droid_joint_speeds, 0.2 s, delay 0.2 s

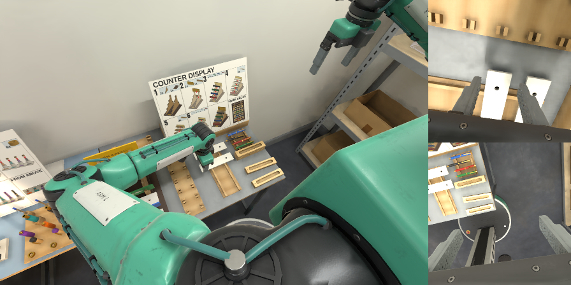R joints 73 53 -53 128 -83 115 -107, 437 -246 1254, 0 0 -100, 0 -100 0, 110. L joints 54 35 -93 100 55 -72 -16, 476 135 835, 0 -1 -100, 100 6 0, 52. Torso joints 807. Base. Camera 120 272 1580, 49 -25 -83, -39 -92 5

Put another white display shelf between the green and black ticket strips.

[0.00, 0.00, 0.00, 0.00, 0.00, 0.00, 0.00, 0.00, -0.12, -0.07, -0.03, -0.20, -0.09, 0.14, -0.05, 0.52, 0.000, 0.000, 0.000, 0.00]
